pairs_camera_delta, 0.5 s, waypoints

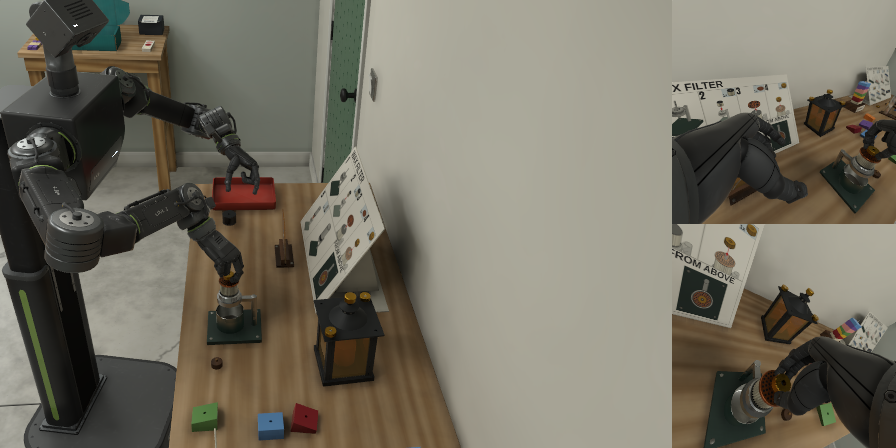R -249 116 1459, -4 80 59, 88 31 -36, 15, tips 6 27 103, 19 54 105, 5 55 105, -9 36 47, -18 35 42. L -241 -90 1614, -11 98 -19, -99 -10 3, 37, tips 12 -5 105, 13 -73 106, 6 -37 62, -8 -33 55, -18 -32 50. Base. Camera 1096, 7 -83 -56

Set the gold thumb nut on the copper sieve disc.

R: position x=-1 y=+1 z=-2 rotation rx=-3.7 ry=+35.8 rz=+25.3 grip=-15 thumb thumb_x=+12 thumb_y=+23 thumb_z=-9 index index_x=-1 index_y=-12 index_z=-4 middle middle_x=+0 middle_y=-15 middle_z=-6 ring ring_x=+0 ring_y=+0 ring_z=+0 little little_x=+1 little_y=-2 little_z=+1 | L: position x=+0 y=-2 z=+3 rotation rx=-0.1 ry=+0.0 rz=+0.0 grip=+1 thumb thumb_x=+0 thumb_y=+0 thumb_z=+0 index index_x=+0 index_y=+0 index_z=+0 middle middle_x=+0 middle_y=+0 middle_z=+0 ring ring_x=+0 ring_y=+0 ring_z=+0 little little_x=+0 little_y=+0 little_z=+0 | base forward=+0 left=+0 turn_left=+0.0
